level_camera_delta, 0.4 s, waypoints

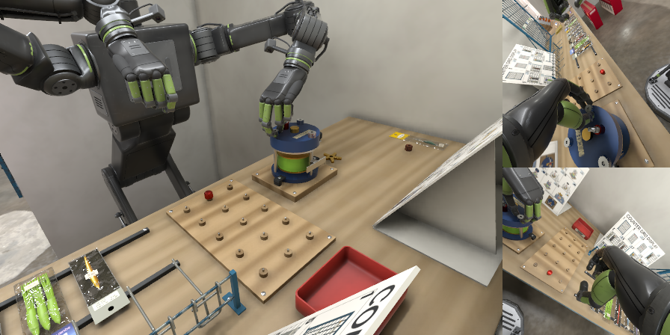R -189 175 547, 0 100 0, 72 0 -69, 13, tips 18 27 106, 18 67 108, 6 43 74, -10 40 66, -22 39 60. L 42 263 641, 0 100 0, 69 0 72, 12, tips 16 -35 124, 24 -62 126, 6 -62 125, -10 -40 66, -21 -39 59. Base. Camera 408, -3 49 87, 100 7 0

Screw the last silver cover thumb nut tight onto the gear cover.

R500500500500500500501t500499500i500501500m500500500r500500500l500500499 L500500500500511499488t501485494i499510496m500508497r500500496l501499496 B500500500
